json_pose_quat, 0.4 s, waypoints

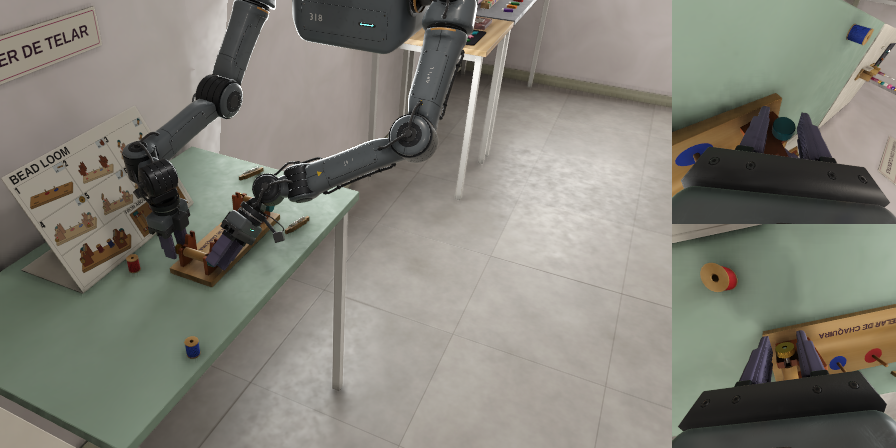R 517 -238 59, -10 -1 -99, -99 0 10, 35. L 515 -119 56, 69 -30 -66, 69 0 72, 41. Base. Camera 1431 608 952, -75 -34 -57, -43 90 1
{"right": {"position": [0.517, -0.238, 0.059], "rotation": [0.039, 0.707, -0.706, -0.033], "gripper": 0.035}, "left": {"position": [0.515, -0.119, 0.056], "rotation": [0.375, 0.684, 0.601, 0.174], "gripper": 0.041}, "base": [0.000, 0.000, 0.000]}

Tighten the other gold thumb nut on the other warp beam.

{"right": {"position": [0.516, -0.239, 0.059], "rotation": [-0.130, 0.695, -0.695, 0.134]}, "left": {"position": [0.516, -0.120, 0.058], "rotation": [0.246, 0.706, 0.663, 0.028]}}
